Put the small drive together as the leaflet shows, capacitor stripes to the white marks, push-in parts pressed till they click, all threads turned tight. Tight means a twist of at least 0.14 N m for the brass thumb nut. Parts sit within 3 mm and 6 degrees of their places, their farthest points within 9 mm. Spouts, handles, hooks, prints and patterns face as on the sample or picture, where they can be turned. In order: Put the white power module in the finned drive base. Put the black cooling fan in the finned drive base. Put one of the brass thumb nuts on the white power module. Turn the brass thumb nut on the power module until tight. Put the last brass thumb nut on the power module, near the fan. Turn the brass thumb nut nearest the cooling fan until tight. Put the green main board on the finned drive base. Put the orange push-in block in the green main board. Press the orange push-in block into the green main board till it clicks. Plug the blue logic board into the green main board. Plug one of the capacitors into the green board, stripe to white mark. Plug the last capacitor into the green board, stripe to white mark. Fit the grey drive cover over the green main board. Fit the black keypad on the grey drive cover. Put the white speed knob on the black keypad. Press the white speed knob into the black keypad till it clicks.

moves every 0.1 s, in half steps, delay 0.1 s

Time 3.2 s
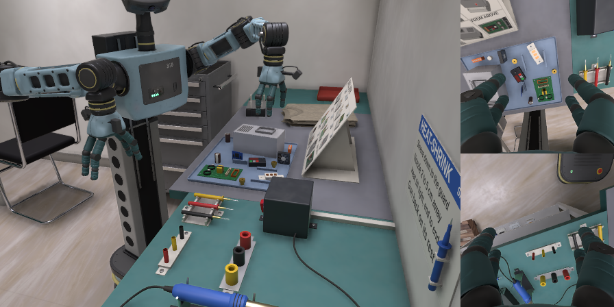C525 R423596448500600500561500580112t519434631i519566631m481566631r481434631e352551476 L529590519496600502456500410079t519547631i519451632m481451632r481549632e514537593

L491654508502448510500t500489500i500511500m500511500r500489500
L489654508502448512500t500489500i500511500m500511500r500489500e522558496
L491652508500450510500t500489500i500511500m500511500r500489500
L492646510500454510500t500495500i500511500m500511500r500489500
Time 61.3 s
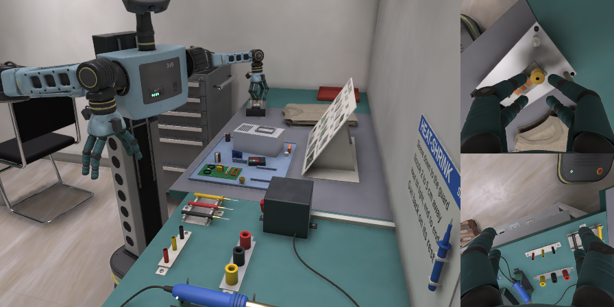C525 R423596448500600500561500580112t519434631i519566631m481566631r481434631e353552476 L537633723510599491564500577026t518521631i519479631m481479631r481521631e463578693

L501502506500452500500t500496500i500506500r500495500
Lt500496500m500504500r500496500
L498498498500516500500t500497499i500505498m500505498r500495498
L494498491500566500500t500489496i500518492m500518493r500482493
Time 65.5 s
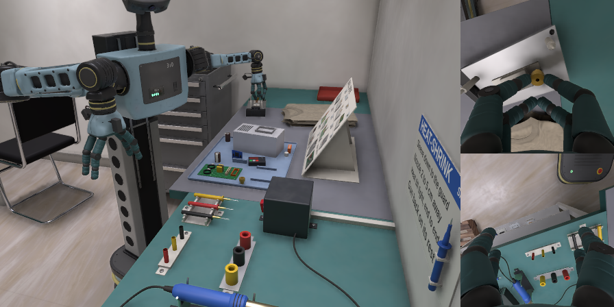C525 R423596448500600500561500580112t519434631i519566631m481566631r481434631e353552476 L537633723511599492561500579013t519515630i519485630m481495627r481506627e463578693

L483498485500642500500t500481492i500528485m500517490r500483490e516492501
L480498487500646500500t500484493i500526487m500515492r500485492e516492501
L476498492500648500500t499485494i500524488m500514493r500487493e514488502
L475498496500648500500i500523489m500512494r500488494e513486502
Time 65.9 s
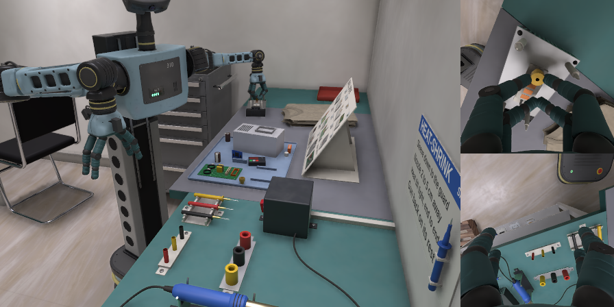C525 R423596448500600500561500580112t519434631i519566631m481566631r481434631e353552476 L535633721503599487597500523013t519515630i519485630m481495627r481506627e465577693

L476498500500648500500t499486495i500522490r500489495e511484502
L477498506500648500500t500486495i500521491m500511495r500490495e506484501
L477498510500648500500t500487495i500520491m500510495e509486503
L482498513500646500500t500488496i500519492m500509496r500491496e504484501
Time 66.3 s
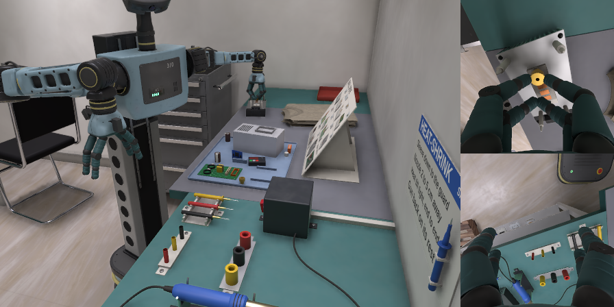C525 R423596448500600500561500580112t519434631i519566631m481566631r481434631e353552476 L531633722492599489578500438014t519515630i519485630m481495627r481506627e467574694

L487498517500640500500t500489496i500518492m500508496r500492496e504484501
L492498514500602500500i500517493m500507497r500493497e504488501
L495498507500560500500t500490496i500516493m500506497r500494497
Lt500490497i500515494m500505498r500495498
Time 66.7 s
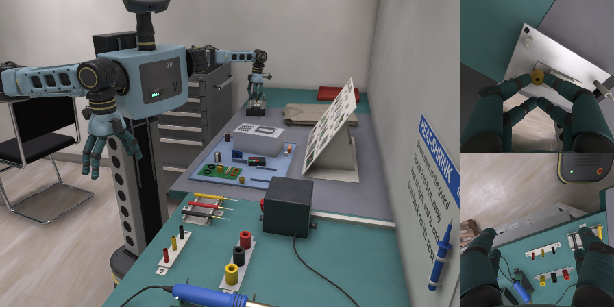C525 R423596448500600500561500580112t519434631i519566631m481566631r481434631e353552476 L529633724487599496530500405014t519515630i519485631m481495628r481506627e468573694

L498498500t499491497
Li500514494m500504498r500496498
Lt500492497i500514495
Lt500496499i500507498m500502499r500498499
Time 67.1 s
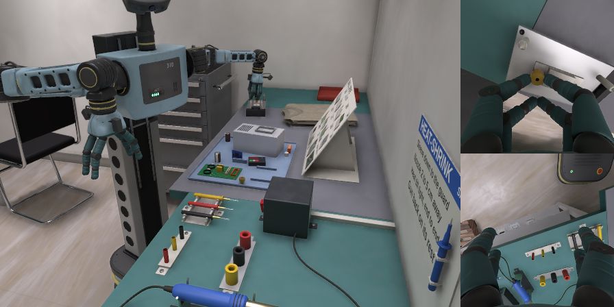C525 R423596448500600500561500580112t519434631i519566631m481566631r481434631e353552476 L529633724487599497524500403014t519515630i519485631m481494628r481507628e468572694

L498494500t501500500i500501500m500501500r500499500
L499494496500476500500t500502500i500498500m500498500r500502500
L500494490500434500500t500504500i500496500m500496500r500504500
L504496485500394500500t500505500i500495500m500490501r500509501e496512499
L507498483500368500500t500504500i500495500m500489502r500510502e494516499
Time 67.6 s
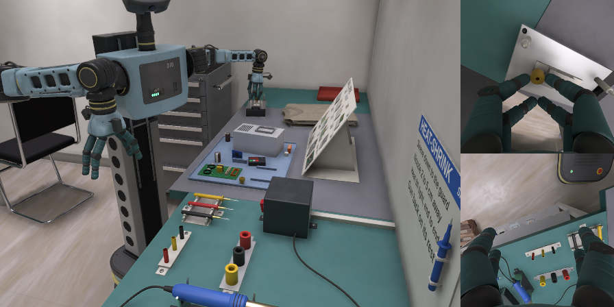C525 R423596448500600500561500580112t519434631i519566631m481566631r481434631e353552476 L530633724487599495535500406020t519518631i519482631m481492628r481509628e468572694

L512500486500360500500i500498500m500490502r500509502e491520497
L516500487500356500500m500493502r500507502e489518498
L519498491500356500500e489518498
L521498494500354500500e489518498
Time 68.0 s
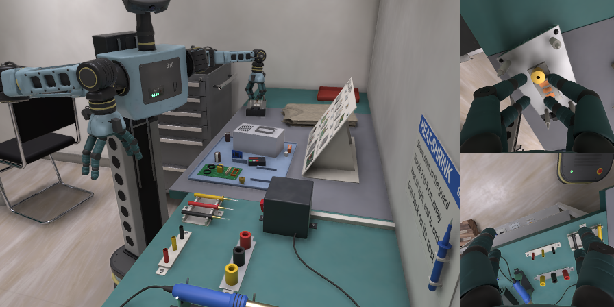C525 R423596448500600500561500580112t519434631i519566631m481566631r481434631e353552476 L531633721494599488588500453027t519522631i519478631m481481630r481519630e466575694

L522498500500354500500
L521500504500354500500m500499500
L518500511500354498500e488512500
L515502514500356498500e486516498
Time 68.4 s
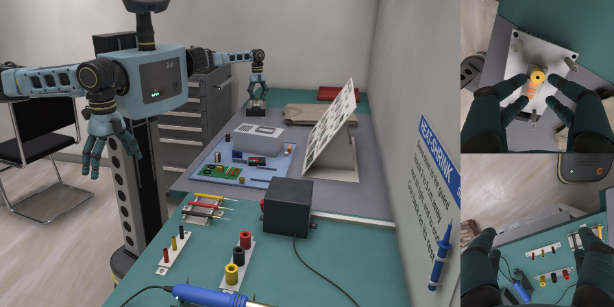C525 R423596448500600500561500580112t519434631i519566631m481566631r481434631e353552476 L535633721504599488595500530027t519522631i519478631m481479631r481521631e465577693

L511504514498376498500t499496500i500505500m500504500r500496500
L506504511498414498500
L503502506500454500500t500496500i500505500m500504500r500496500
L500500502500480500500t500496500i500504500m500504500r500496500
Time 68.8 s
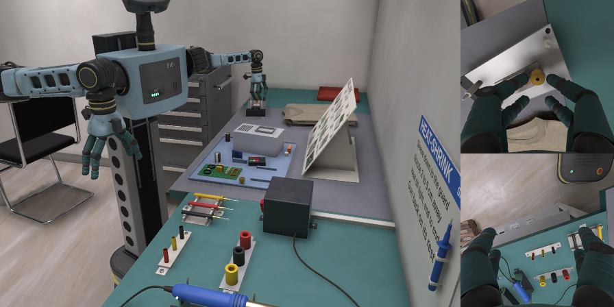C525 R423596448500600500561500580112t519434631i519566631m481566631r481434631e353552476 L538633723512599493551500586020t518519631i519482631m481482631r481518631e463579693

L498498498500512500500t500497499i500506498m500505499r500495499
L495498493500550500500t500490496i500518492m500517493r500483493
L492500489500586500500t500482491i500529484m500527485r500473485e508494501
L490500488500606500500t500482491i500529483e512496500
